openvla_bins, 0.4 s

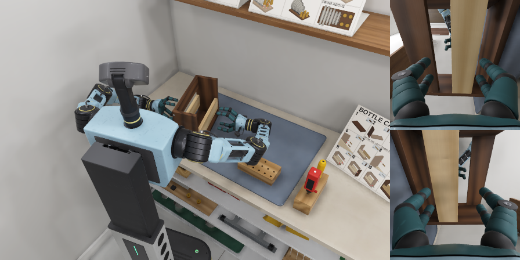R 130 -57 1693, -92 -22 33, -8 -71 -70, 86, tips 19 -51 131, 19 51 131, -19 51 131, -19 -51 131. L -100 -106 1774, 92 19 -35, 12 71 70, 87, tips 18 52 131, 19 -51 131, -19 -52 131, -19 51 131. Base. Camera 1291, -8 -70 -71

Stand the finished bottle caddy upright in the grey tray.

138 114 107 128 128 128 196 128 128 128 128 128 128 128 128 128 128 128 128 113 109 116 128 128 128 197 128 128 128 128 128 128 128 128 128 128 128 128 128 128 128
